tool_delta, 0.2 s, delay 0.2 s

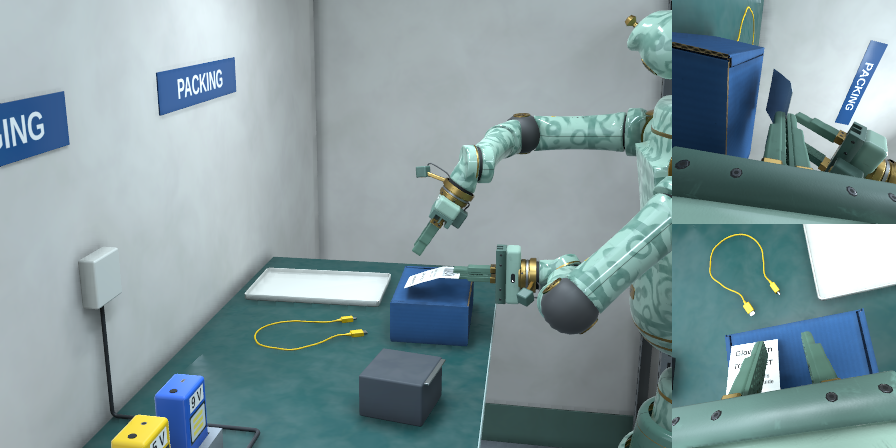R 167 500 1659, -54 84 5, 17 5 98, 40. L 241 535 1583, -97 2 23, -1 -100 2, 0. Base. Camera 670, 0 26 97, 100 2 0

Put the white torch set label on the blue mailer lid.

R505501501505504483500 L444500505501502500503 B500500500
